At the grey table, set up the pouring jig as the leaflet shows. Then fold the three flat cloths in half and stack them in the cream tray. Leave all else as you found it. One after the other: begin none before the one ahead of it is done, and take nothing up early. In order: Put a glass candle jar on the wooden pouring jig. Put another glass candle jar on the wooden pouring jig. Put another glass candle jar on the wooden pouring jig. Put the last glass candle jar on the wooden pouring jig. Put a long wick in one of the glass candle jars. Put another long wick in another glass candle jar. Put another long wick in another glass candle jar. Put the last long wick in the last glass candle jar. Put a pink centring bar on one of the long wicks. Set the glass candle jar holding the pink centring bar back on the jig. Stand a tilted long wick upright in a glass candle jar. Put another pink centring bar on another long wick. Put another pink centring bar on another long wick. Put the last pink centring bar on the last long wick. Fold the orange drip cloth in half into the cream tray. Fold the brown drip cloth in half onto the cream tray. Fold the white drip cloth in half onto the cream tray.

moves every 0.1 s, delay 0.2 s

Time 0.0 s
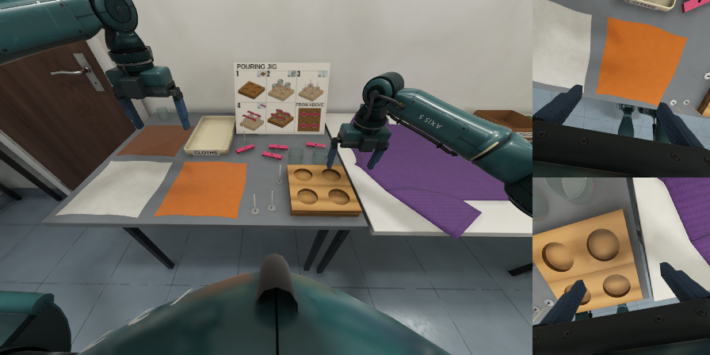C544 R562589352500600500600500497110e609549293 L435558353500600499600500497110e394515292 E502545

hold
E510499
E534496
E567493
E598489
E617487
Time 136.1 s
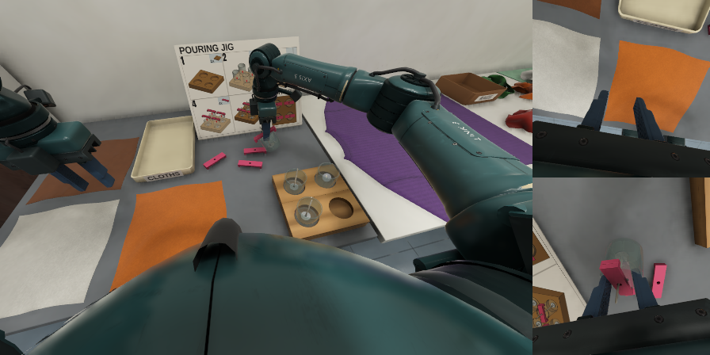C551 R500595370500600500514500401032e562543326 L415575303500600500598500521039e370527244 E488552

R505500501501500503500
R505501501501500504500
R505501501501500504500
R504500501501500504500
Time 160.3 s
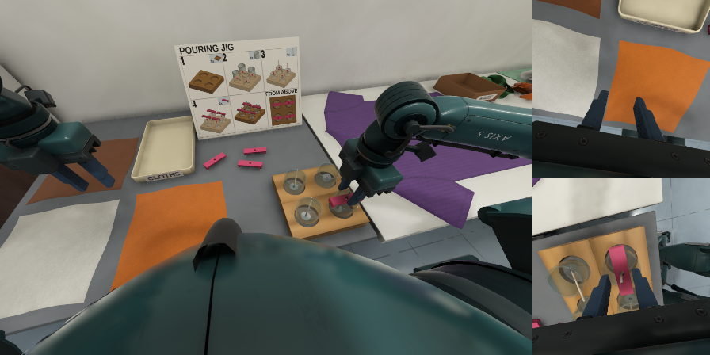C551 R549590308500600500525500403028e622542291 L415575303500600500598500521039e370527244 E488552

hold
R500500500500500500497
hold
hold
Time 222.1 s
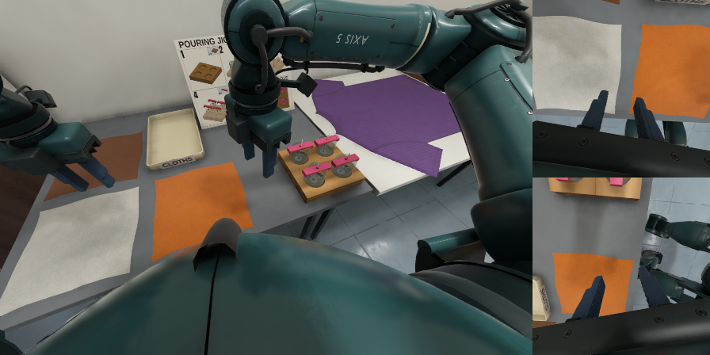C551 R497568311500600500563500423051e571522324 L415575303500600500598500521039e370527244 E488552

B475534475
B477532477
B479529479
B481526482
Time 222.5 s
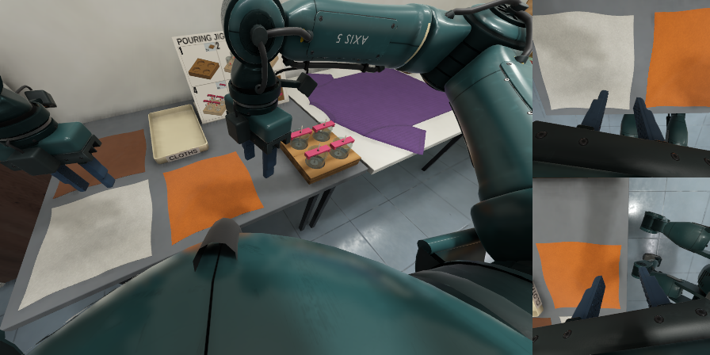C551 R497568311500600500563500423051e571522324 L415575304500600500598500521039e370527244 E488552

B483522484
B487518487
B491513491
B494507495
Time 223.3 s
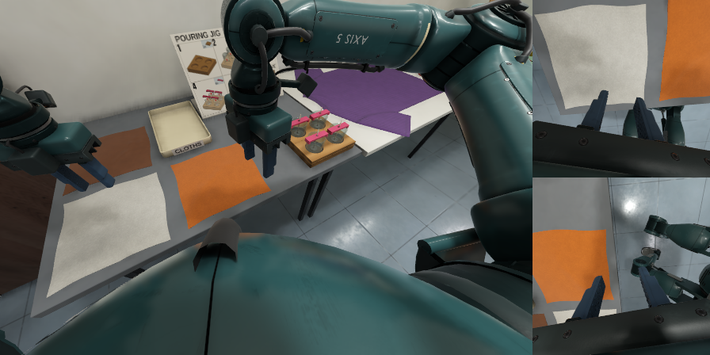C551 R497568311500600500563500423051e571522324 L415575304500600500598500521039e370527244 E488552

hold
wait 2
E511499
E536497
E568493
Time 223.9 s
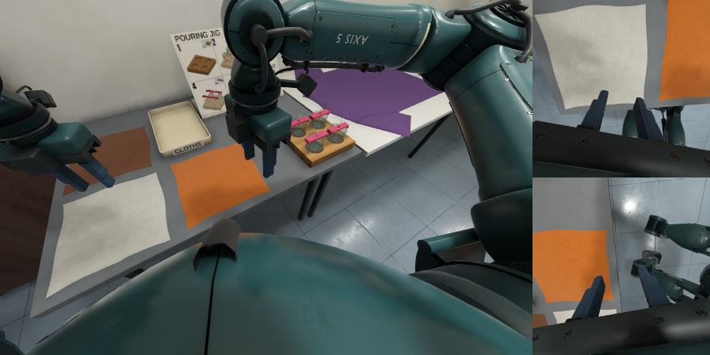C551 R497568311500600500563500423051e571522324 L415575304500600500598500521039e370527245 E489552

E591491
E596490
E577492
hold
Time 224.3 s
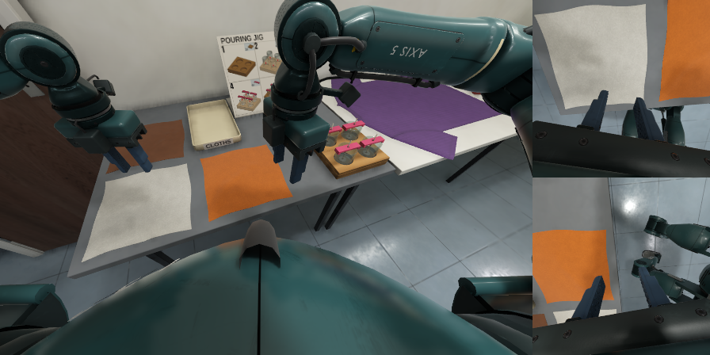C550 R520568309500600500539500408051e594523300 L438576325500600500600500493039e379528281 E505550

hold
hold
hold
hold
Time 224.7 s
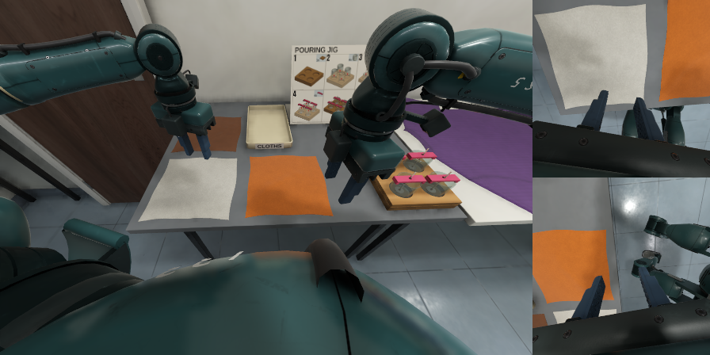C548 R535569303500600500519500402051e607523279 L459576336500600500596500472039e392528305 E517549

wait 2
R499501501501497499500 L504501502501499500500
R498503502501494499500 L509502505502499500503
R497505504502490499500 L514504508502498500500
R496507505503488498500 L518505511503497499500
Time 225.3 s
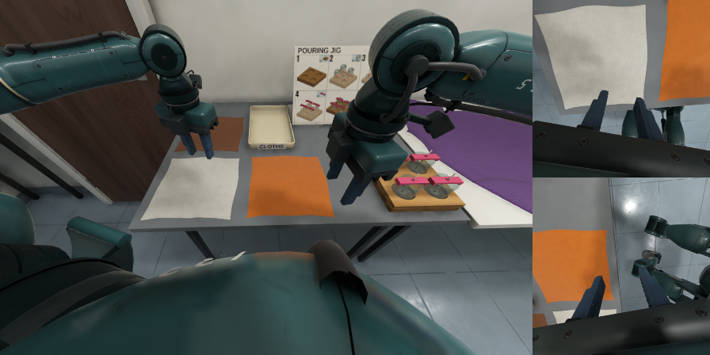C548 R535569304501600501522500402051e606523280 L461576337500600501596500472039e393528307 E517549

R495508506503485497500 L521505513504496499500
R494508506503484497500 L523505514505496499500
R494509507503483497500 L524506514505497499500
R494509507504483497500 L524506514505497499500
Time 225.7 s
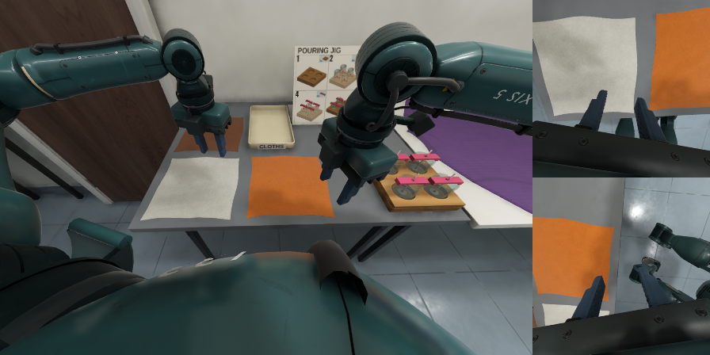C548 R534572306504600505540503409051e603525282 L469578342500600506597501477042e400527313 E517549

R494508507504484497500 L524506514505496499503
R494508506504483497500 L524505513505496499500
R495508507504483497500 L524505514505496499500e521498512
R494509507503483498500 L524506514505496499500e521497511
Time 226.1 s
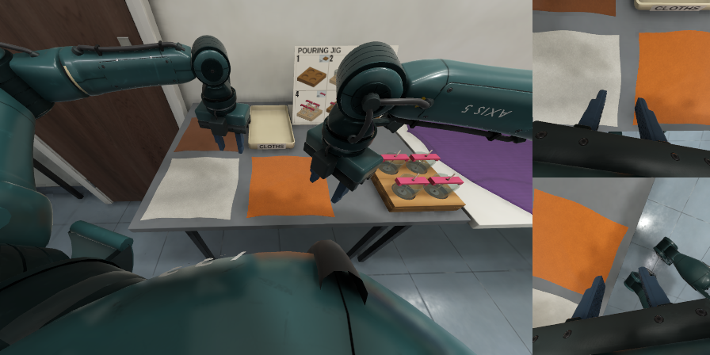C548 R531576309506599511562505422051e600526284 L479581348501599513598502483045e409527319 E517549

R494509507503484498500 L524506514504497499500e521497510
R494508507504484497500 L524506514504497499500
R494508506504483497500 L524505514505496499503
R494508506504483497500 L524505514505496499500
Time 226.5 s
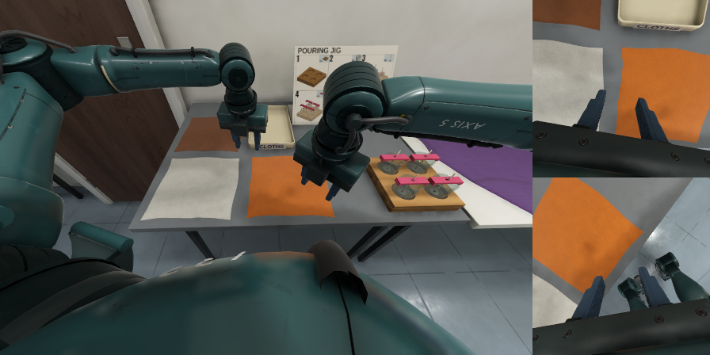C548 R528579312506598518580506441051e598528286 L490583354501598519599502488045e419526324 E517549

R494508507504483497500 L524505514505496499500
R494508507503483497500 L523506514505496499500
R494507505503484497500 L522505514506496499500
R495506505504484497500 L521505513506496498500
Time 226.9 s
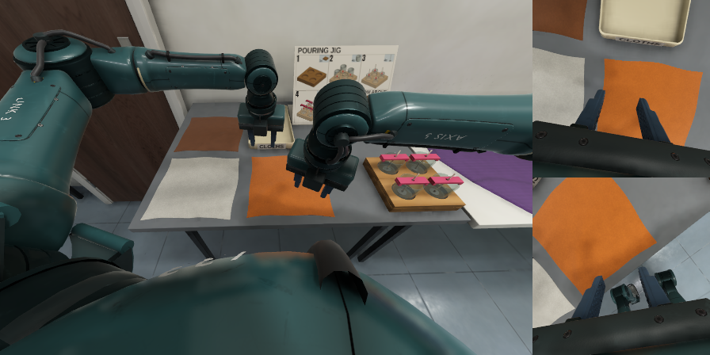C548 R525583315505597525593505464051e597529287 L500586361500596526600501495048e429527328 E517549

R496506505504483498500 L521507510505497499503
R496507505503484498500 L521511508503498499500
R494512507503486498500 L520515506
R491517509502490498500 L516519503
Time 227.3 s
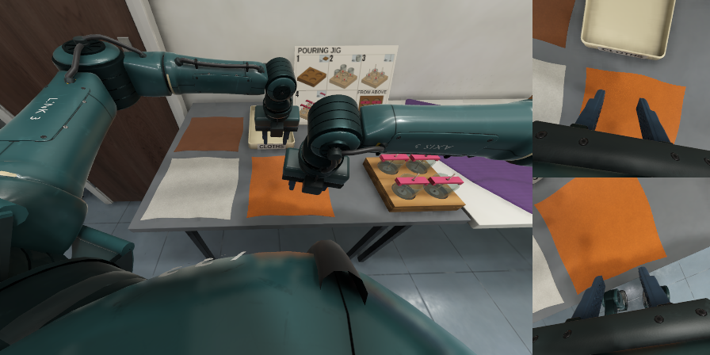C548 R523586317502595531599502488051e597530287 L510589366500594534600500500051e439529330 E517549

R491523510501495499500 L513519500e516507502
R492526510 L510516498
R495521507 L508512498
R496515505 L505510499
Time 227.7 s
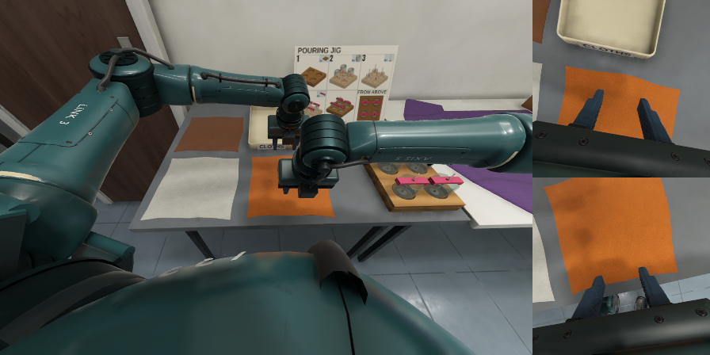C548 R520594321500594534600500501051e593535289 L516597367500594534600500500051e445532330 E517549

R499508503
hold
R500500500
hold
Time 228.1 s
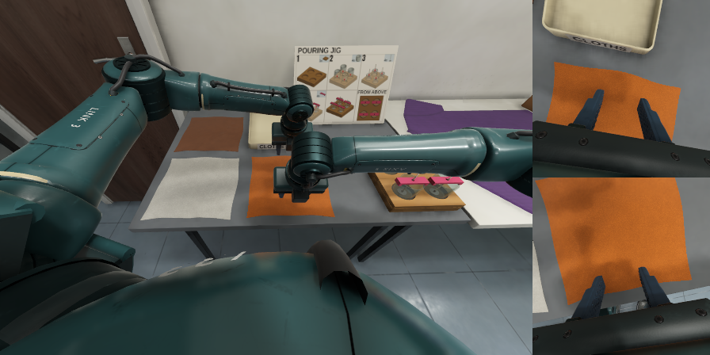C548 R518600323500594534600500500051e592538290 L518600367500594534600500500051e447534331 E517549

L500501500
R500502500 L500503500
R500505501 L500506501
R499509502 L500509501
R499512502 L500511501
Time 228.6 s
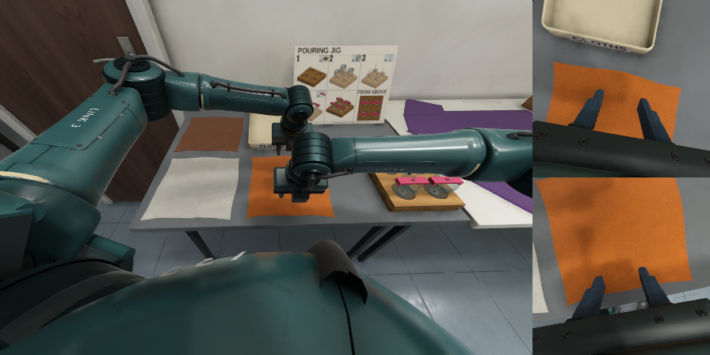C548 R518601323500594534600500500051e592538290 L518601367500594534600500500051e447535331 E517549

R500514502 L500513502
R500515502 L500514503
R499513502501499499500 L499514502500499500500
R499511501 L499511502
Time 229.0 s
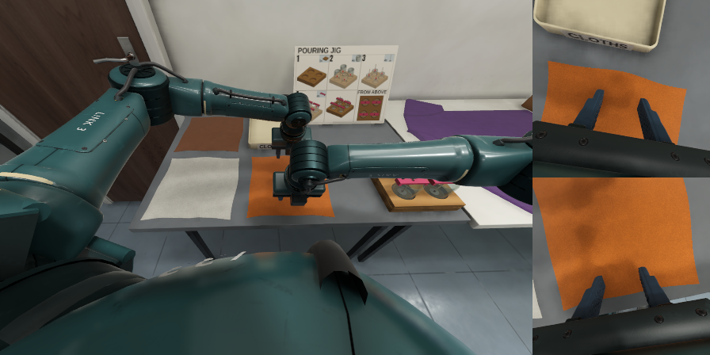C548 R518606324500594534600500500051e591541290 L518606367500594534600500500051e448538331 E517549

R500508501 L500508502
R501506501 L500506501
R500503501
hold
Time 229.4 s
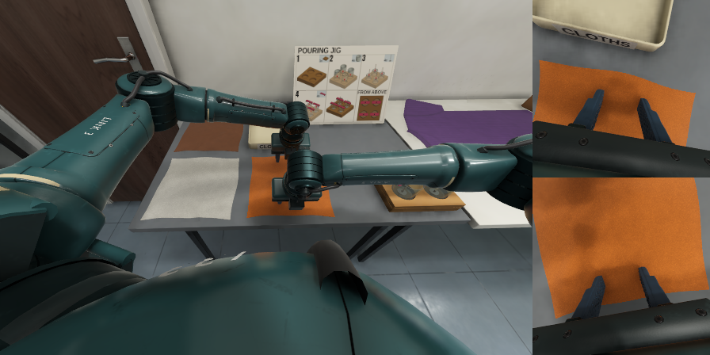C548 R518610324500594534600499501051e590543291 L518610368500594534600500501051e448540331 E517549

L500500500
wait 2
R500502500 L500501500
R500503500 L500503500
R500504500 L500504500
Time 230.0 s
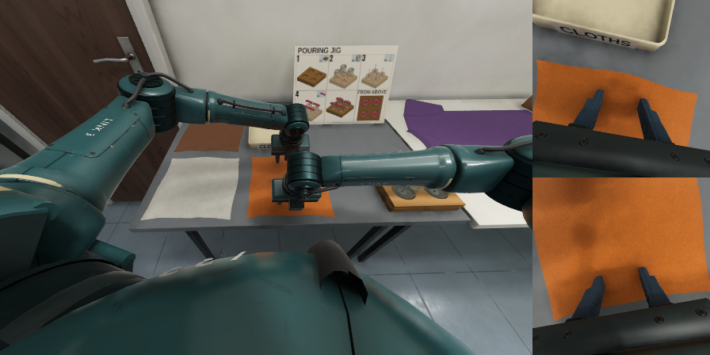C548 R518611324500594535600499501051e590544291 L518611368500594534600500501051e448540331 E517549

R500504500 L500503500
R500504500 L500503500
R500504499 L500504500
L500504500
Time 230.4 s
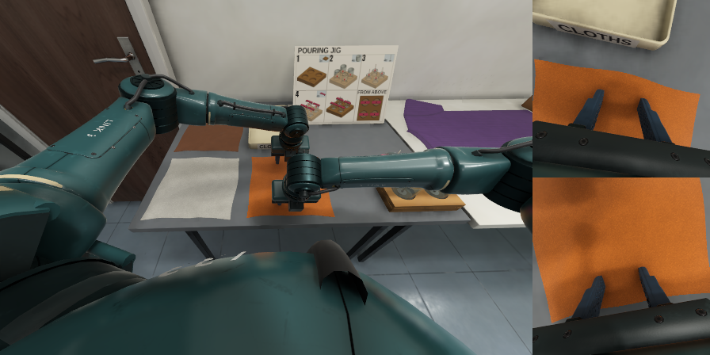C548 R518612325500594535600500501051e590544291 L518612368500594534600500501051e448541331 E517549

R500504500499500500497 L500504500500500500497
L500505500500500500496
L500505500500500500509
hold
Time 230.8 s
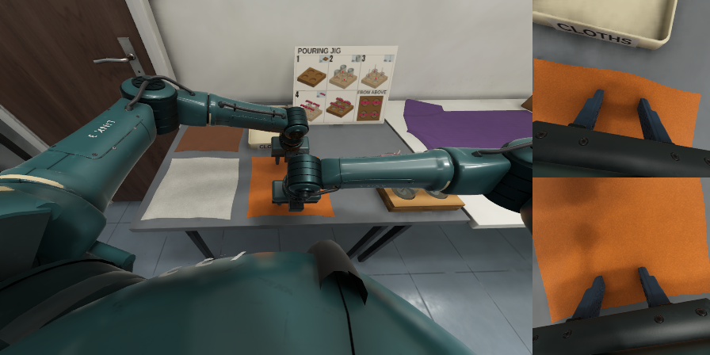C548 R518612325499594535600500501049e590544291 L518613368499594535600500501051e449541331 E517549

hold
hold
R501504500500500499503
hold
hold
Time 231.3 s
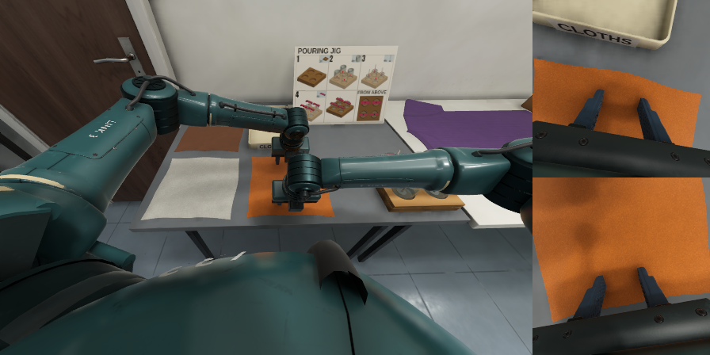C548 R518612325500594535600500501050e590544291 L518613368499594535600500501051e449541331 E517549

R500504499499500500497
L500505500499501500505
R500504500499500500495 L500504500
hold
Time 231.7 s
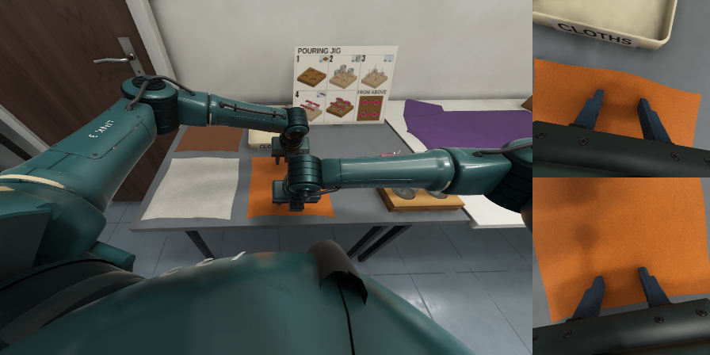C548 R518612325499594535600500501049e591544291 L518613368499594535600500501050e449541331 E517549

L500504500500500500490
R501503500499501499496 L500504500500500500496
hold
R501504500500500500497
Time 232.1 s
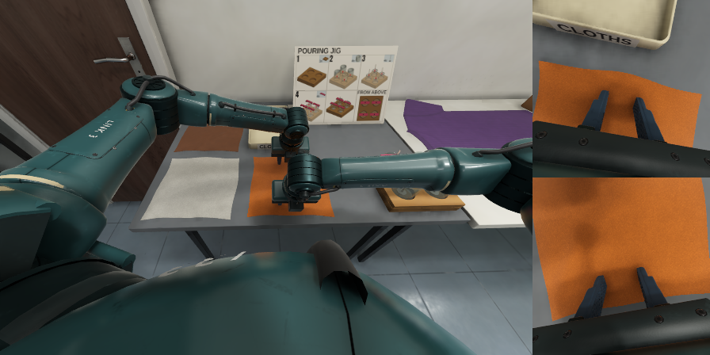C548 R518612325500594535600500501043e590544291 L518613368499594535600500501038e449541331 E517549

hold
R502504500499500499497 L499504500499500500496
R502504500499500499500
L500505500
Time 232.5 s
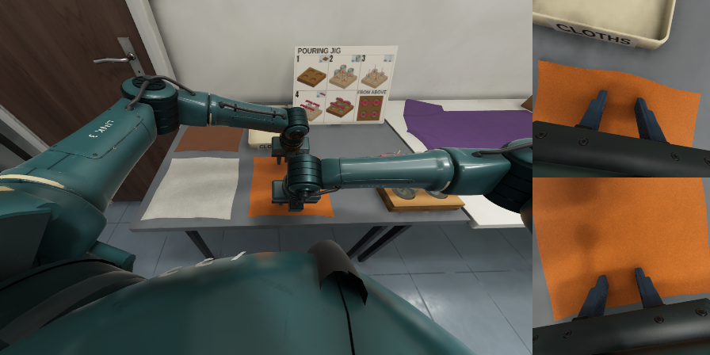C548 R518612325499594535600500501039e590544291 L518613368499594535600500501041e449541331 E517549

hold
R501503500500500499496 L500504500500500500496
R501504500
R501504500499500500500 L500504500499500500497
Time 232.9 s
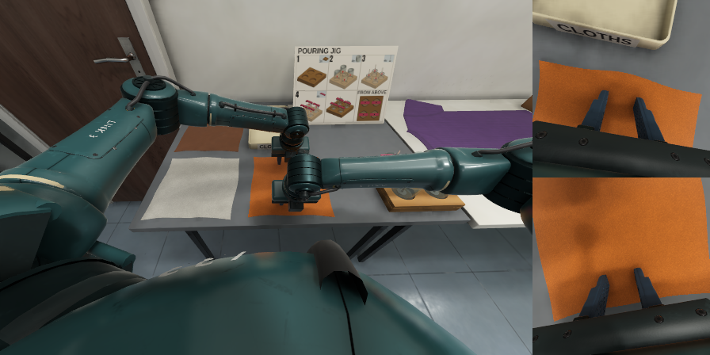C548 R518612325500594535600500501035e590544291 L518613368499594535600500501035e449541331 E517549

hold
R502504500499500499496 L500504500500500500497
hold
R501504500500500500497
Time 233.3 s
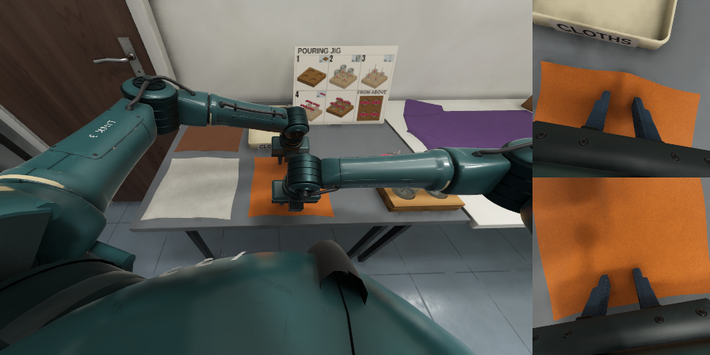C548 R518612325500594535600500501032e590544291 L518613368499594535600500501031e449541331 E517549

L500505500
R502504499499501499497 L500505500499500500496
L500504500
R501504500499500500500 L500504500499500500497
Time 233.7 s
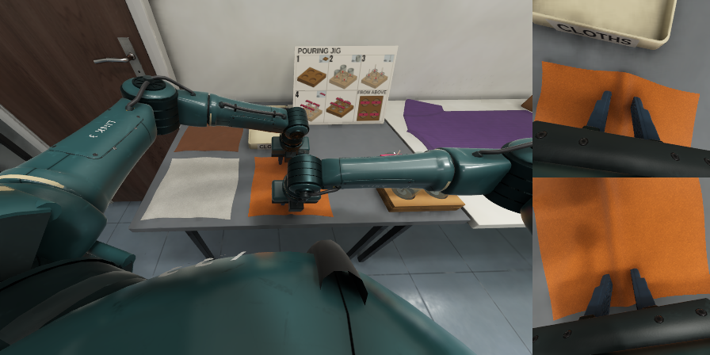C548 R518612325500594535600500501027e590544291 L518613369499594535600500501027e449541331 E517549

hold
R501504500499500500495 L501504500500500500497
hold
R501504499500500499496 L500505500500500500495
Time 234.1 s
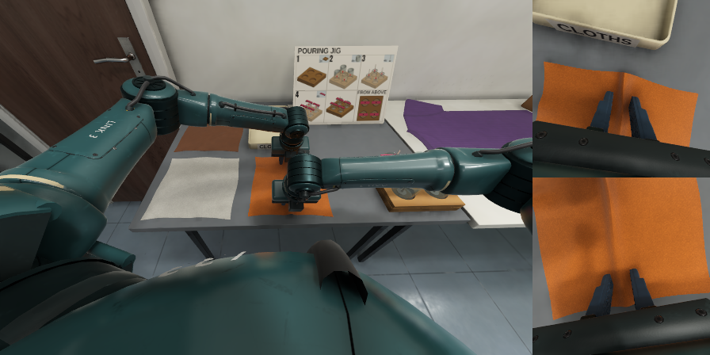C548 R518612325499594535600500501023e591544291 L518613368499594534600501501023e449541331 E517549

hold
R501504500499500500495 L500504500499500500496
hold
L500504500500500500497
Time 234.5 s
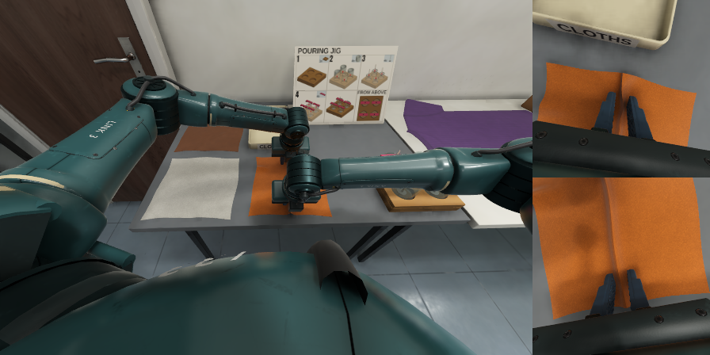C548 R518612325500594535600500501015e590544291 L518613368499594534600501501015e449542331 E517549

hold
R501504500499500499495 L500504500500500500497
hold
R501504499500500500497 L500505500499501500497
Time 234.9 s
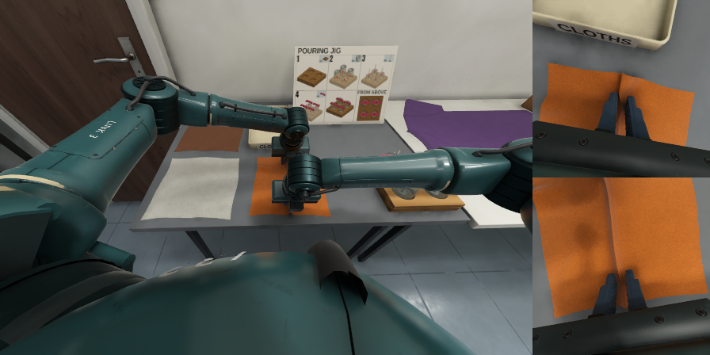C548 R518612325500594535600500501011e590544291 L518613369499594535600500501011e449542331 E517549

hold
R501504500499500500495 L499504500
hold
hold
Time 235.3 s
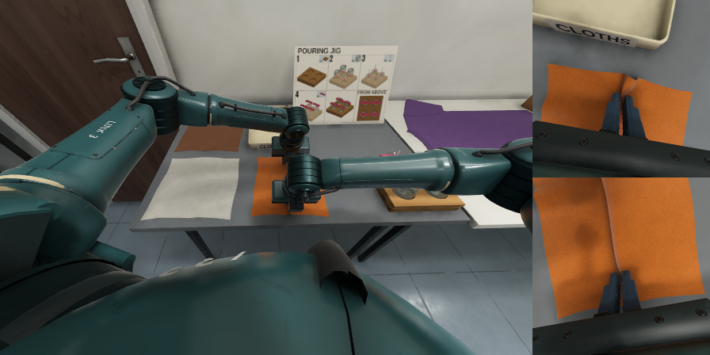C548 R518612325499594535600500501002e591544291 L518613368500594535600500501006e449542331 E517549

hold
L499505500
hold
hold
hold
L499504500
hold
hold
hold
L499505500
R501503500
hold
R501504500 L499504500
hold
hold
hold
L499505500
hold
hold
L499504500
hold
hold
hold
L499505500
hold
hold
L499504500
hold
hold
hold
L499505500
hold
hold
L499504500
hold
hold
hold
L499505500
hold
hold
L499504500
hold
hold
hold
L499505500
hold
hold
L499504500
hold
hold
hold
hold
L499505500
hold
hold
L499504500
hold
hold
hold
hold
L499505500
hold
hold
L499504500
hold
hold
hold
hold
L499505500
hold
hold
L499504500
hold
hold
hold
hold
hold
L499505500
hold
hold
L499504500
hold
hold
hold
hold
hold
L499505500
hold
L499504500
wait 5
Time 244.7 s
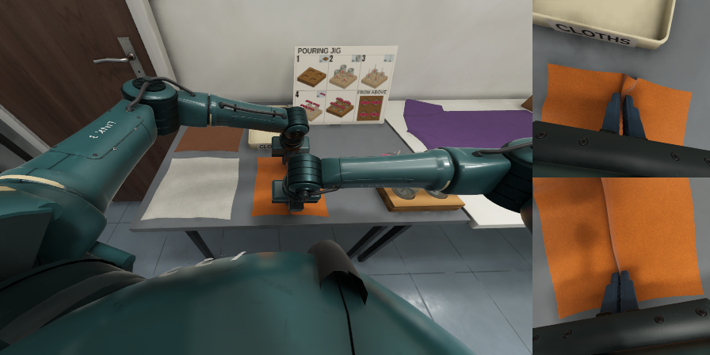C548 R518612325499594535600500501002e590544291 L518613368500594535600500501006e449542331 E517549

L499505500
hold
L499504500
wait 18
L500501501500500500500
hold
L500501501500500500495
hold
hold
L500500500
hold
